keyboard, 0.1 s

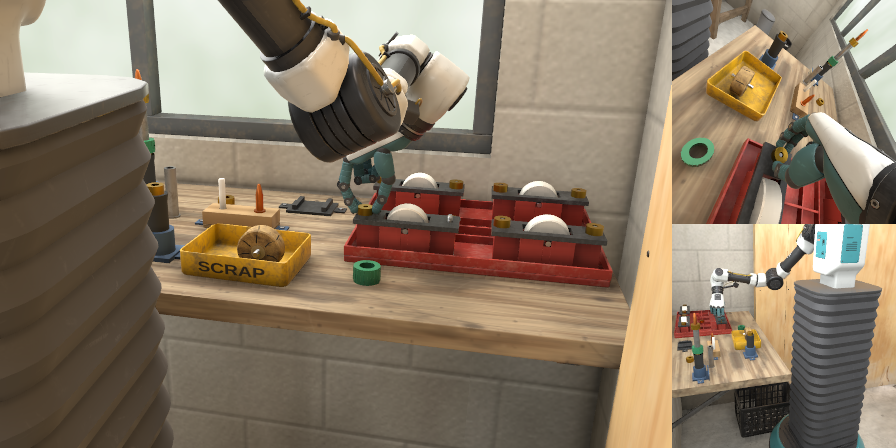R 54 324 1004, 1 100 -1, -94 1 35, 19, tips 15 31 124, 24 65 125, 6 64 125, -10 40 63, -21 39 56. Base. Camera 406, 0 34 94, 100 -1 0

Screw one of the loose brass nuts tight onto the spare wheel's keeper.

> e11 x15 index 0 0 -1 middle 0 -2 -1
